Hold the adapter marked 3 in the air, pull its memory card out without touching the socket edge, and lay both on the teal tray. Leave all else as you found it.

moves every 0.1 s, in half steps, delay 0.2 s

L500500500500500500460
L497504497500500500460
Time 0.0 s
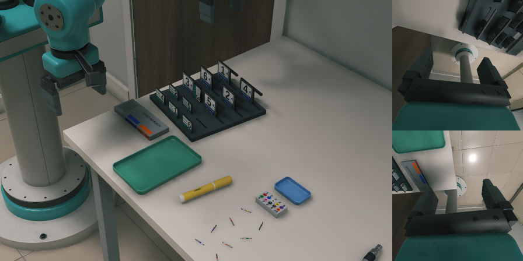C538 R444659478500600500428500431094 L519656570500600500428500431094

L492508491501502502460
L483518481505506504460
L472530467509508507463
L463540456512510508500
L454546449514512510500
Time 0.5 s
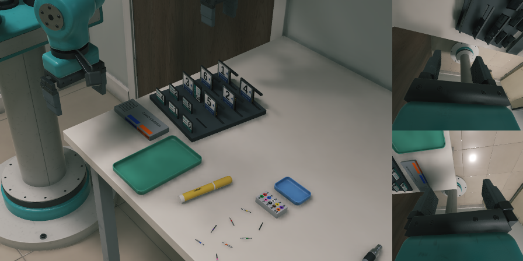C538 R444659478500600500428500431094 L516659567498600503426500433059

L453548447514514510500
L453548447512514510500
L455546448512514510500
L461540456512512510500
L468532466509508507500
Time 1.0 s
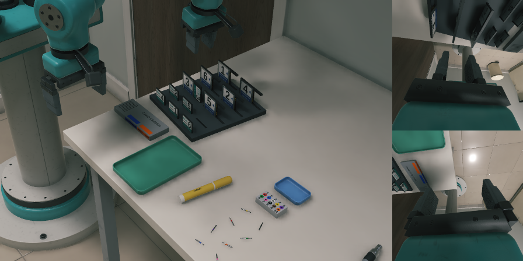C538 R444659478500600500428500431094 L504671553490598515418501442036

L479522477505506504500
L489510488
L495504495501500502500
hold
hold
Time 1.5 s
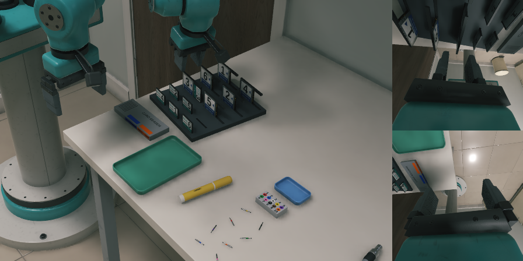C538 R444659478500600500428500431094 L498677546487597522415501447036

L501502502
L502510501
L500522500500500500484
L500538500
L500550500
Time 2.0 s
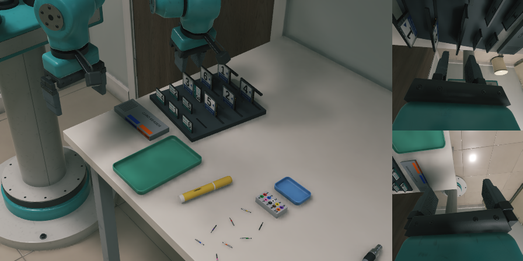C538 R444659478500600500428500431094 L498679546486597522415500447035

L500550500
L501538498
L500524500
L500512500498500499500
L500504500
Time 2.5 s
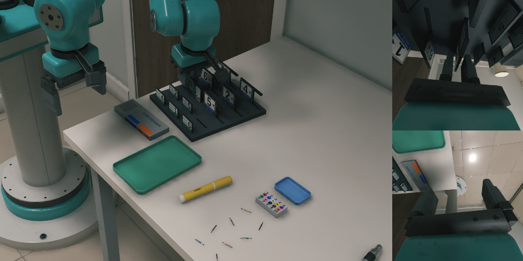C538 R444659478500600500428500431094 L498690546486596522415500447020

hold
hold
L500500500500500500480
hold
hold
hold
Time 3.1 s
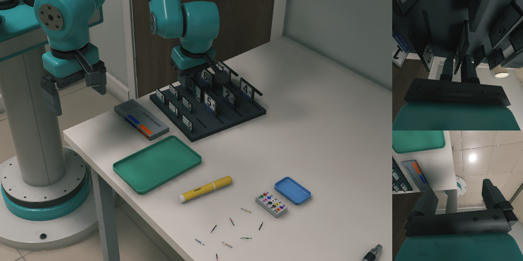C538 R444659478500600500428500431094 L498691546486597522415500447014

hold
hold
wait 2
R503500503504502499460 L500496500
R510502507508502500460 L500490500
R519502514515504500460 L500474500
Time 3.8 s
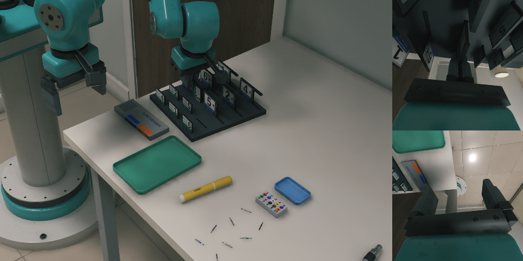C538 R444659478500600500428500431093 L498691546486597522415500447004

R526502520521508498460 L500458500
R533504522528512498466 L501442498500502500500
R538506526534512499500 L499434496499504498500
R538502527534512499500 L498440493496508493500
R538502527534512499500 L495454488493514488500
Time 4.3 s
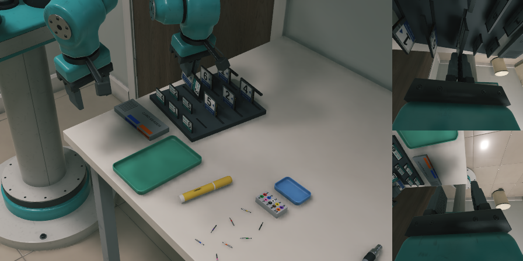C538 R449659482502599516424512436052 L498682546486597522415500447005

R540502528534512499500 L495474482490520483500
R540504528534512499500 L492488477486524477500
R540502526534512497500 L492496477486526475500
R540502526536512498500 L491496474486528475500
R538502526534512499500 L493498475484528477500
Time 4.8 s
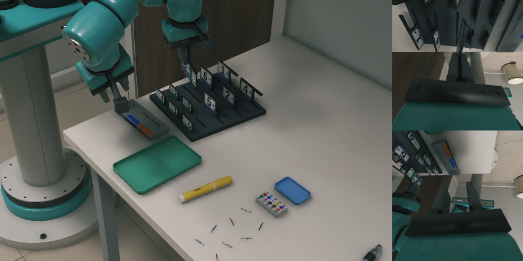C538 R461660491506587548417531454036 L496672542505599513408510462004

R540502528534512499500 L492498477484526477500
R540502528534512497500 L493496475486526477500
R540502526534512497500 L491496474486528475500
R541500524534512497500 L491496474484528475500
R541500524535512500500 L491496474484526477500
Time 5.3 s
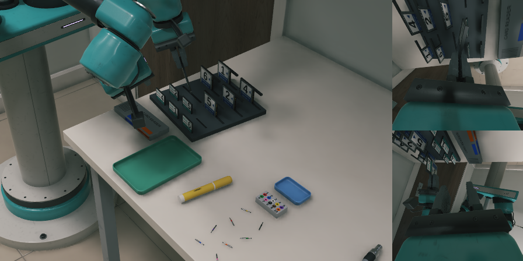C538 R472660498514568572414544476036 L494671535528596496405527484004

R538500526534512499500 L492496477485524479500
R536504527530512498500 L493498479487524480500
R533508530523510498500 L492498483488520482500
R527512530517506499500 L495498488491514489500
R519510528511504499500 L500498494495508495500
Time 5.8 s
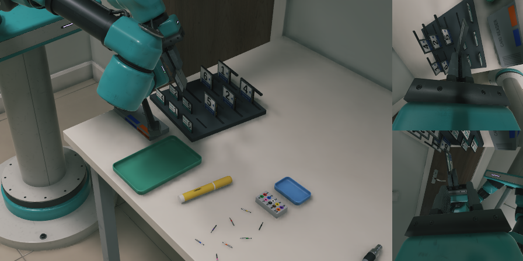C538 R483661505524544586413549499036 L492670529544586476411546501004

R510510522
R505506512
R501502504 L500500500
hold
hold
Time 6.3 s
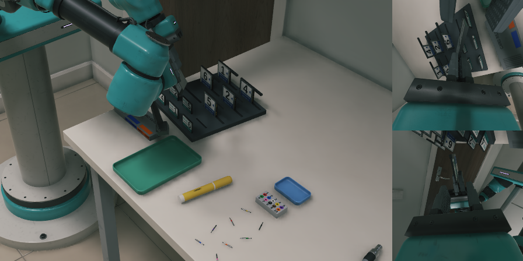C538 R486663511526539589413549504036 L491670527546584471413549504004

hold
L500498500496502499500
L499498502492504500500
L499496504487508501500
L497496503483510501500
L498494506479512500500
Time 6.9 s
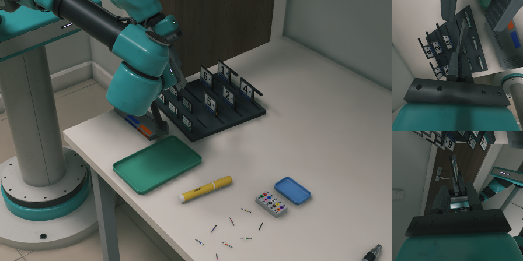C538 R486663511526539588413549504036 L491669527546583468413550504004

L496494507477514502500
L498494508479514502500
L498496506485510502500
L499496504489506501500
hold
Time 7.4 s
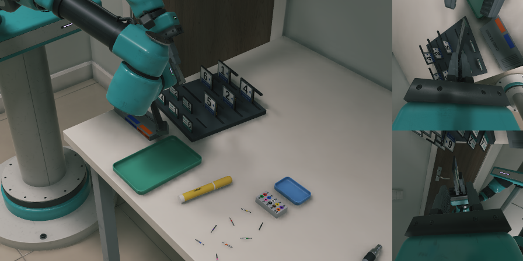C538 R486663511526539588413549504036 L490668529541576449413550504004

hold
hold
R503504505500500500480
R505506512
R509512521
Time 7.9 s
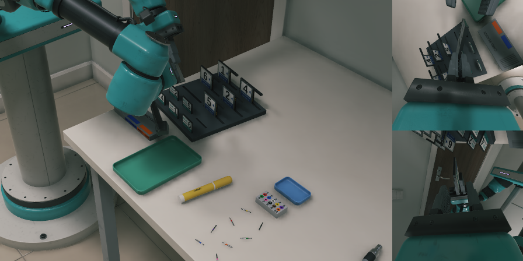C538 R486663511526539588413549504036 L490667529539573444413550504004

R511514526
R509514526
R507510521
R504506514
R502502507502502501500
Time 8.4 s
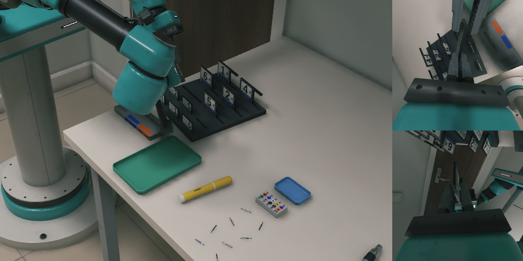C538 R488666516526539589413549504016 L490667529539573445413550504004

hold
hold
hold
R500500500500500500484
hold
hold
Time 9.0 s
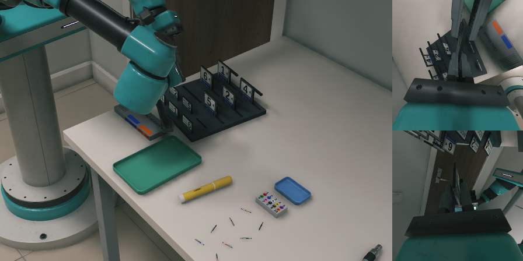C538 R489667518527538589413549505016 L490667529539573445413550504004

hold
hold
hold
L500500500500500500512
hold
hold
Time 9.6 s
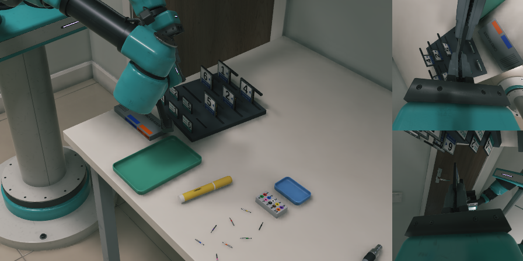C538 R489667518527538589413549505003 L490667529539573445413550504004

hold
L501500498
L501502498504498499500
L501504496513492499500
L502506492521488500500
L503506490525486499500
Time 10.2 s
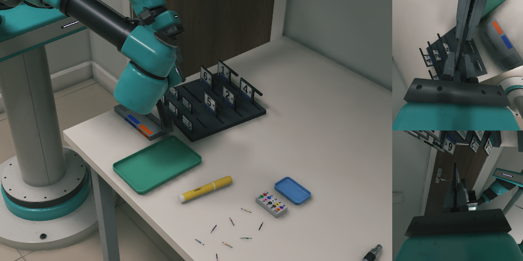C538 R489667518527538589413549505003 L490667529540574446413550504016

L504508493525484499500
L502506494523486498500
L499504496517490499500
L499502498
L500502500504498499500
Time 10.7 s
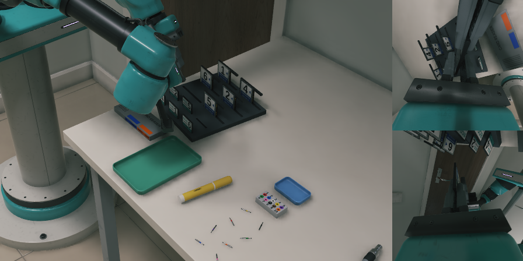C538 R489667518527538589413549505003 L491669527545583467413549504016

L500500500
hold
hold
L500500500500500500484
hold
hold
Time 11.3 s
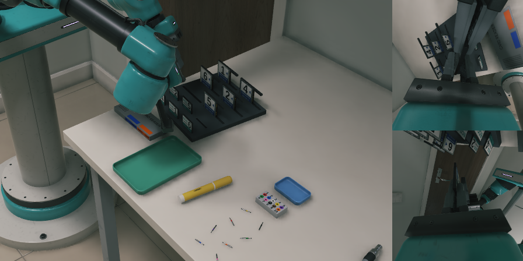C538 R489667518527538589413549505003 L491670527546584472413549504016

hold
hold
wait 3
R501500498
R499498496
R498496491
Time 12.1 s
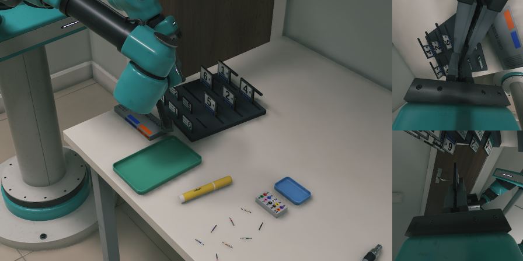C538 R489667518527538589413549505003 L491670527546584472413549504004

R495494488
R494492484
R495490482
R494490477
R493490475
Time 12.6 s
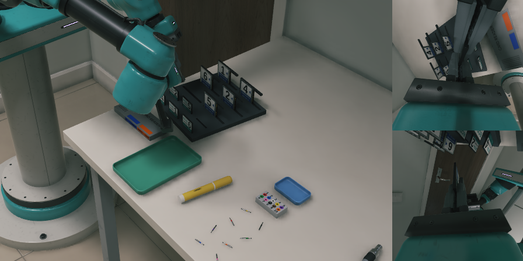C538 R489666517526538589413549505003 L491669526546584471413549504004

R490486470501500498500
R489484466
R487480459
R490486470
R492488477
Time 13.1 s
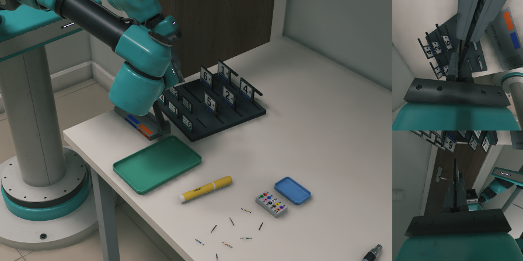C538 R487664512526538589413549505003 L491669527546584471413549504004

R496494486
R498496493
hold
hold
hold
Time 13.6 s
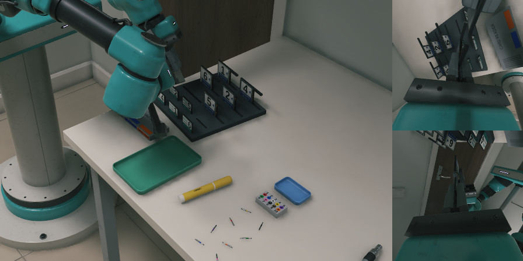C538 R485661507527538589413549505003 L491670527546584472413549504004

R499504496496500499500 L501500498500502500500
R497508489490498497500 L500502494502504499500
R493514475483498493500 L499504487505510495500
R490522464476496489500 L497504482509514492500
R486528454470496487500 L498504477511516491500
R487532451466496486500 L498506472513518489500
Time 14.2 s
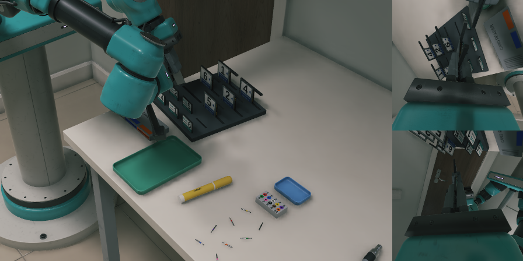C538 R484664503527545585415553499003 L491670525547584471415551510004

R486532446465494484500 L498506472514520487500
R486530448465494486500 L497504474513520489500
R484530446465496486500 L498506472513520489500
R485530444463496483500 L498504472512520489500
R485532444463494483500 L498506472512520489500
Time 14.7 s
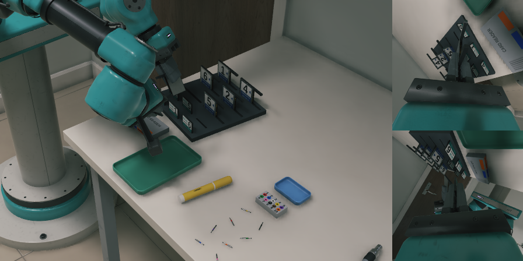C538 R480672490530565570424560477003 L490671518550582473424556532004

R486530448465494486500 L498504472513520489500
R487532451468496487500 L498506472513520489500
R490536456472498488500 L497506474513520489500
R492544469479498492500 L499504475512518489500
R495544482487498494500 L498506477511518491500
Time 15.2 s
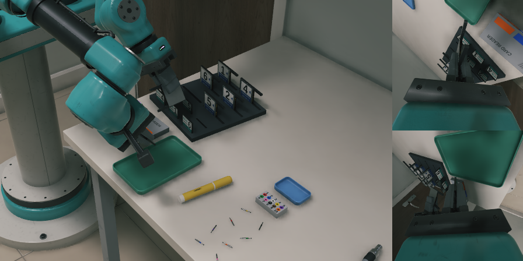C538 R477680477537578550433560456003 L490673511553581474436558550004

R498538491492500498500 L499504483508514494500
R501528496 L499502489505508495500
R500514500500500500500
hold
hold
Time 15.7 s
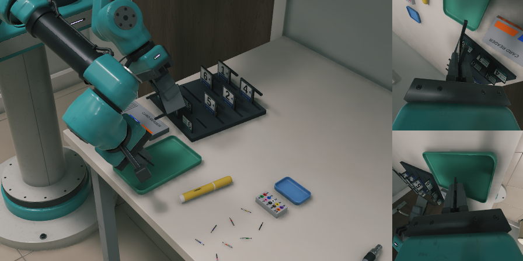C538 R476691472540582541436557449003 L489674506555579473449558564004

hold
R500504500
R500510500
R500520500
R502524501
R502522501499500502500
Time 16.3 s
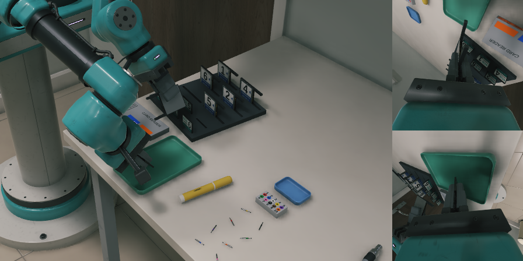C538 R476692472540581542436558449003 L489674506556579473449558564004

R500514500
R500506500
hold
hold
R500500500500500500512
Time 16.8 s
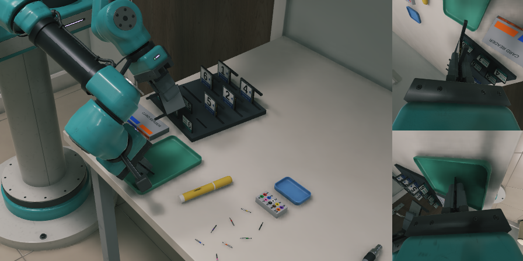C538 R476696472540582541436557449003 L489674506556579473449558564004

hold
hold
hold
hold
R499500498
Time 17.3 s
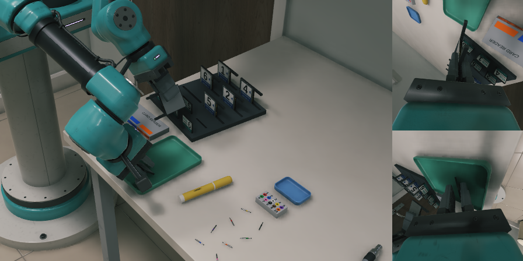C538 R476696472540582541436557449015 L489674506556579473449558564004

R495500495
R488500490
R483498487
R480492484 L501500498
R480480484500500500535 L502502492
R477462479 L504506470
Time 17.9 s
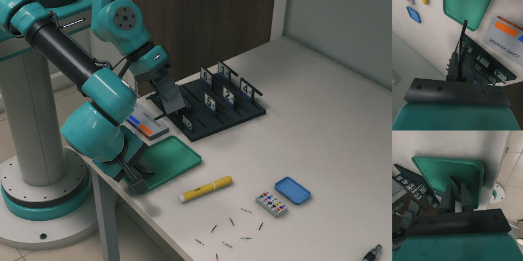C538 R473696470540582541436557449015 L489674506555579473449558564004

R472448475 L509512446
R462436464 L514520423
R458432459 L517526411
R462446464 L513534427
R474464476 L508542450
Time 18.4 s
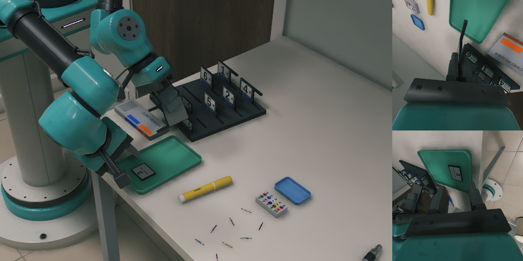C538 R466685463540582541436557449047 L491677495555579474449557564004

R487482488 L505538474
L502528492
L502514501
hold
hold
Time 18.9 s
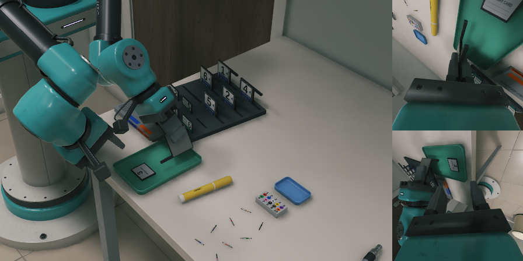C538 R460676458540582541436557449050 L493686483556579473449558564004

hold
L500504500
L500510500
L500520500
L498524501
L498520501500498500500
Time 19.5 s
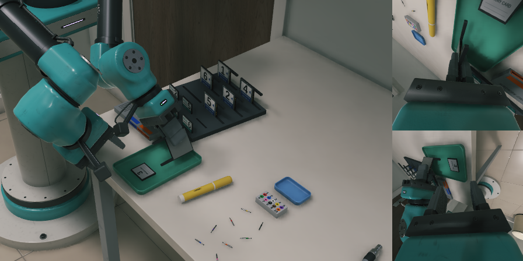C538 R460676458540582541436557449050 L493688483555579473449558564004

L500512500
L500506500
hold
L500502500
hold
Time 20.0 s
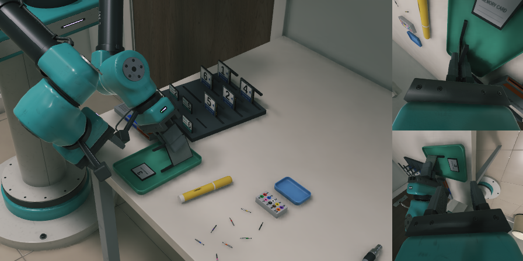C538 R460676458540582541436557449050 L493692483556579474448558563004

L500502500500500500518
hold
hold
hold
hold
L499502502
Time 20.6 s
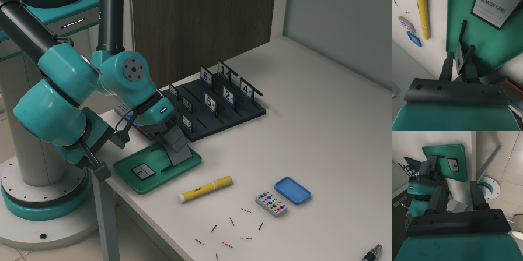C538 R460676458540582541436557449050 L493692483556579474448558563022

L496504505
L493506509
L488508511
L487508517
L484502518
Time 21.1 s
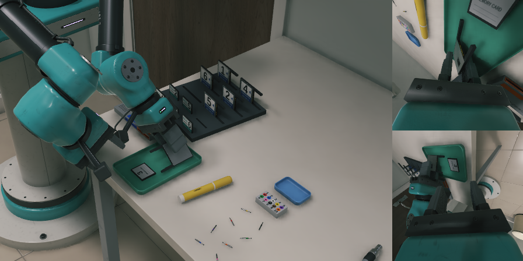C538 R460676458540582541436557449050 L492693484556579474448558563022

L484494520
L482484520500500500528
L483464522
L481444524
L477430529
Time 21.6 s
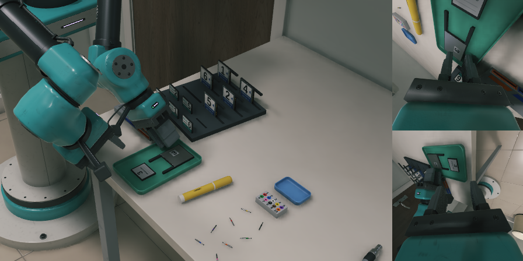C538 R460676458540582542436557449050 L488693489556579474448558563026

L472422534
L475432528
L484454520
L492476512
hold
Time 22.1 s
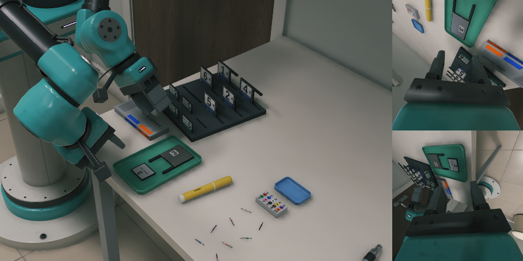C538 R460676458540582542436557449050 L482675497556579473448558563050

hold
hold
hold
hold
hold
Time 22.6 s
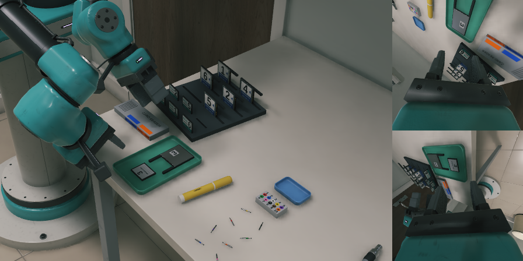C538 R460676458540582541436557449050 L481672499556579474448558563050

hold
hold
hold
hold
hold
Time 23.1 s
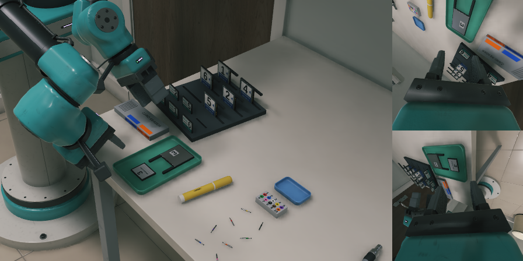C538 R460676458540582541436557449050 L481672499556579474448558563050

done
